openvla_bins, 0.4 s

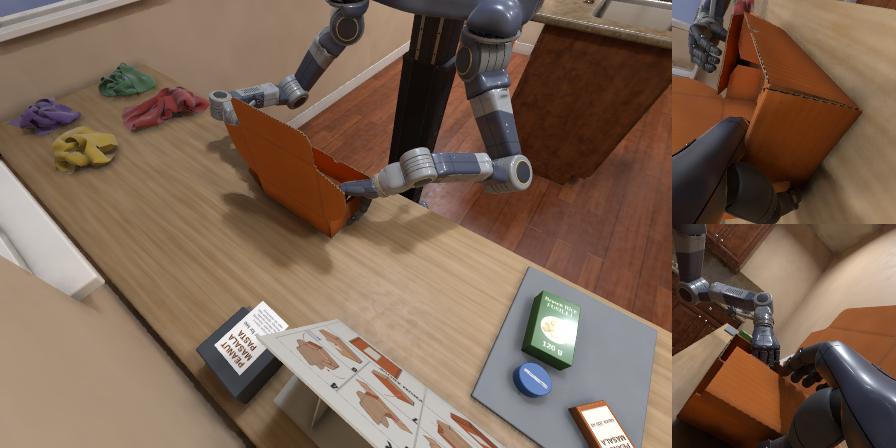R -168 -209 872, 54 80 25, 51 -7 -86, 74, tips 15 2 125, 21 91 126, 4 92 125, -13 93 122, -27 87 109. L 25 -18 798, -36 81 47, 76 54 -36, 15, tips 15 -32 124, 20 -62 126, 4 -61 125, -12 -61 122, -27 -62 110. Base. Camera 638, -2 -61 -79

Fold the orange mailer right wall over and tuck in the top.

138 131 117 141 115 138 140 129 142 127 128 121 128 128 126 127 128 124 128 127 130 128 128 128 128 128 128 128 0 128 129 128 128 133 128 128 133 128 128 134 128 128 135 128 128 128 128
